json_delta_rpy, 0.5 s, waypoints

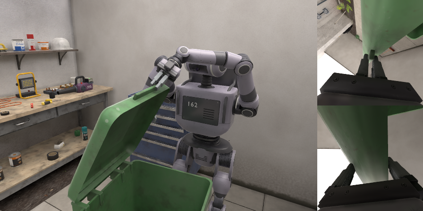R 406 -207 1123, 76 65 -5, -62 69 -37, 94. L 533 -76 1332, 80 -22 -56, -9 88 -47, 15. Camera 1294 368 1522, -83 -47 -30, -49 87 1

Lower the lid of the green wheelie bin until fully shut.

{"right": {"position": {"x": -41.3, "y": -44.6, "z": -17.4}, "rotation": {"roll": 0.4, "pitch": 0.6, "yaw": 0.9}}, "left": {"position": {"x": 0.5, "y": -1.1, "z": -1.1}, "rotation": {"roll": -0.5, "pitch": -0.2, "yaw": -0.1}, "grip": 0.15}}
